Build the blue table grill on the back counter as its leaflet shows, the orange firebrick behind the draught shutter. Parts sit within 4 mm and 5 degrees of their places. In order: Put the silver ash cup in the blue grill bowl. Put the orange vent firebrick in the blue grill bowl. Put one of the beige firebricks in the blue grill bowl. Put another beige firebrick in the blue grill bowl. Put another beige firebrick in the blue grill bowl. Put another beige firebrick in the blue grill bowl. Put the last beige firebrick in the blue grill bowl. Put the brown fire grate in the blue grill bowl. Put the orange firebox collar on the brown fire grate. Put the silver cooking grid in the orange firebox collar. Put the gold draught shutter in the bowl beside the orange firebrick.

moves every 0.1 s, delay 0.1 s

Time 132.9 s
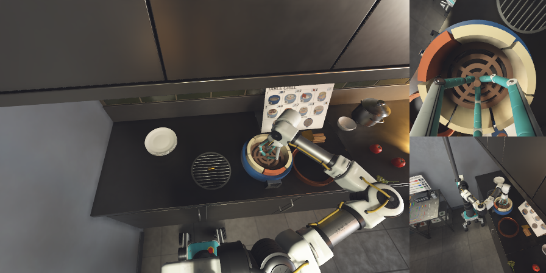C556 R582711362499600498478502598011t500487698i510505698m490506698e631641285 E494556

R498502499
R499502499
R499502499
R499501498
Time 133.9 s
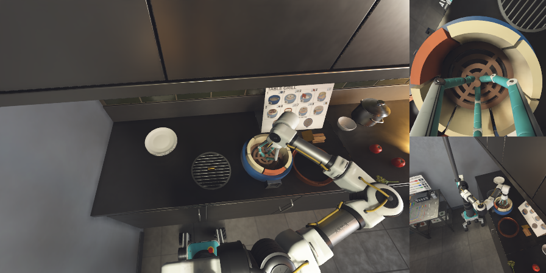C556 R583714363499600499478501598013t500486698i511506698m489506698e632642286 E494556

R499483499t500498500i501500500m499500500
R499469499t500498500i501500500m499500500
R503450499t500494500i505503500m495503500
R510440498t500488501i512507501m489507501e498485498
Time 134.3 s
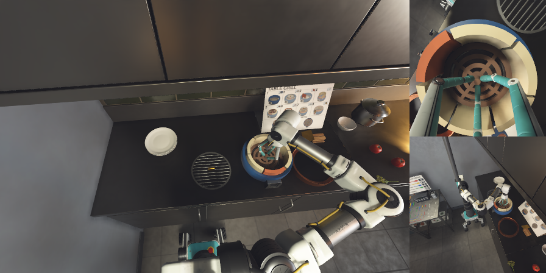C556 R583708363499600499478501598018t500483698i513507698m487507699e631640286 E494556

R532449497500501500500t500484501i515509501m485509501e504490487
R555466495500502500500t500483501i516510501m484509501
R573483493499503500500t500483500i515509500m484509500
R581493493500503499500t500483500i515509500m485509500
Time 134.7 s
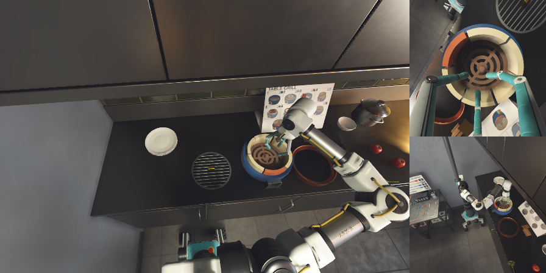C556 R595692362499600499479501598060t500462700i531518700m469518700e634639280 E494556

R583498493500503499500t500483500i515509500m485509500
R583499493500503498500t500484500i515509500m485508500
R582499493500503498500t500484500i515508500m485508500
R579503493t500484500i515508500m485508500
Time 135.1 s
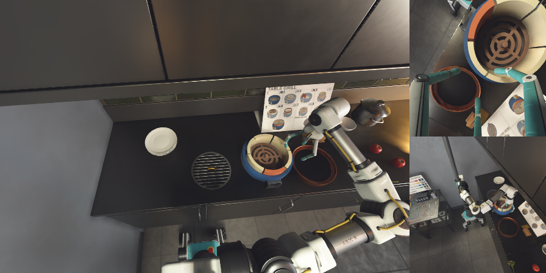C556 R623691361499600499483501599106t500439700i551530700m449529700e637644273 E494556

R567523494500503499500t500484500i514508500m485509500
R554546494501503499500t500484500i514509500m486508500
R541560495t500484500i514509500m486508500
R533562496501502498500i510506500
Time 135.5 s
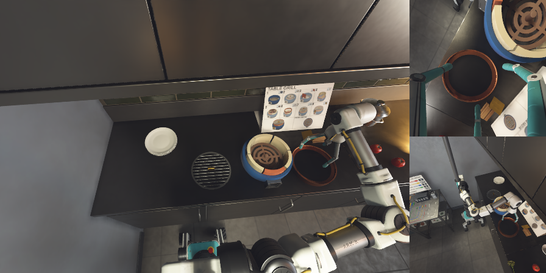C556 R645701359499600499486501599152t500417700i571541700m429541700e638649269 E494556

R521551497
R512539497501502499500
R504522498
R500509498
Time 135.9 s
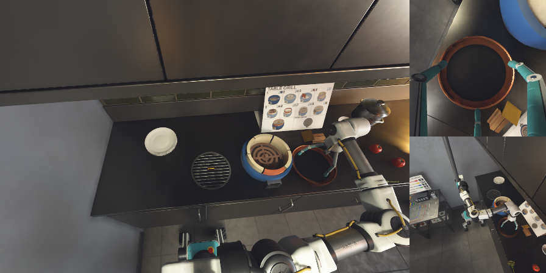C556 R653718359499600499488501599168t500409700i578546700m422545700e639652267 E494556

hold
R498499499
hold
hold
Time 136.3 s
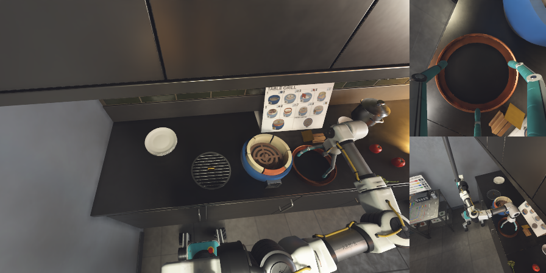C556 R653720359500600500488500599168t500409700i578546700m422545700e639652267 E494556

hold
R501509499
R503519499500499499500
R503527499
R501527499
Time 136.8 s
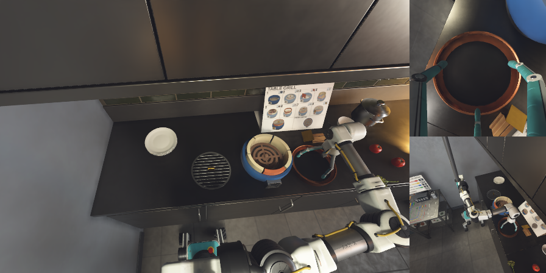C556 R654725359500600499488501599168t500409700i578546700m422545700e639653267 E494556

R500525499
R499522499501500500500
R499515499
hold
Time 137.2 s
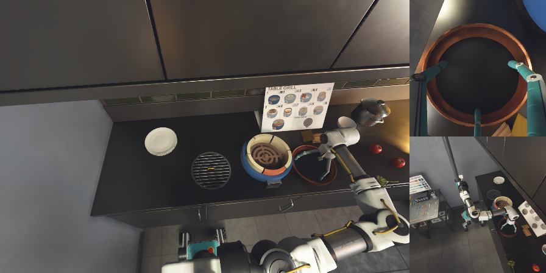C556 R654734359500600500488500599168t500409700i578546700m422545700e639654267 E494556

hold
Rt500501500i499499500
Rt500506501i493496502m507496502
Rt500509502i488493503m512493503
Rt500505501i492495502m508496502
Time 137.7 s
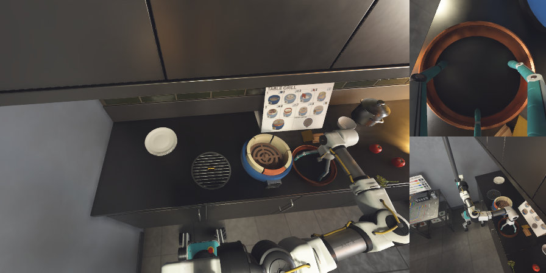C556 R654734359500600500488500599162t500413700i576544700m425543701e639654267 E494556

R499501498t500490497i506503498m493504497
R499503498t500477491i520511491m479512491
R499504498t500477491i523513490m477513490
Ri517510491
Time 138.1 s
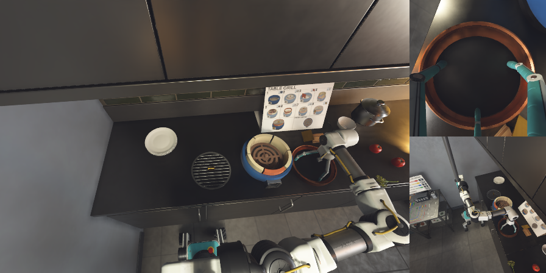C556 R654735359500600500488500599175t500400695i584549696m416548697e639654267 E494556

Rt500489495m486508493
Rt500487494i516510492m484510492
Rt500485493i519511490m482511490
R499499499t500483492i521512489m480512489
R499497499t500481491i523514487m477514487
R499491499t500480490i525515486m475515486
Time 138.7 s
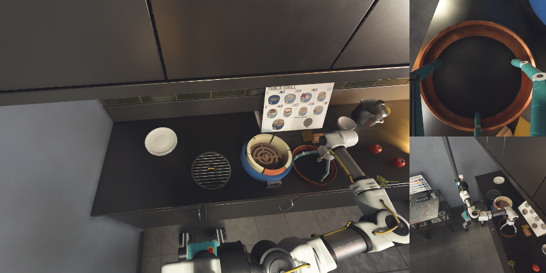C556 R654735359500600500488500599175t500399694i584548696m416548696e639654267 E494556

R499481499t500478490i527517485m473516485
R498467499t500476488i529518483m471518483
R496451499t500474487i531519481m469519481
R493442499t500473487i533520480m467521480
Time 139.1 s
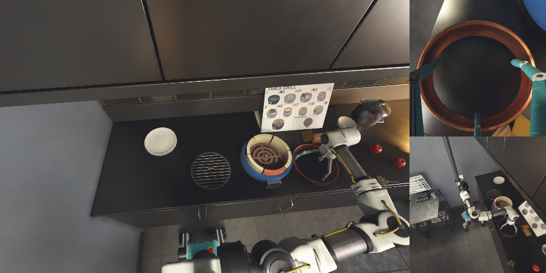C556 R653728358500600500488500599175t500399694i584548696m416548696e638653266 E494556

R490438499t500472486i535522478m465522478
R487438499t500471485i537523476m462523476
R485438500i539524474m460524474
R482439499i540525473m459526472
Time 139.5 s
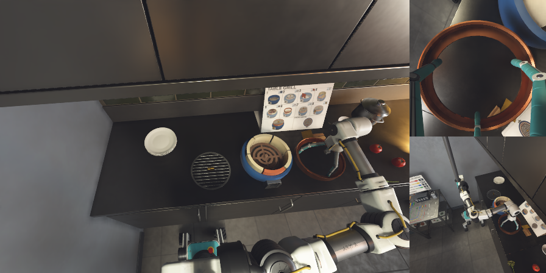C556 R650709359500600500488500599175t500398694i584548696m416548696e638651267 E494556

R478441500i542527471m457527470
R469452500i543527469m456527469e495486513
R458469501t500471485e496488510
R448483501
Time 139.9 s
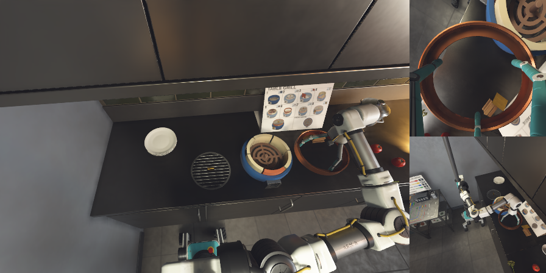C556 R643695359500600500488500599175t500399695i584549696m416549696e637649270 E494556

R443492501
R441494501
R441494502
R441494502
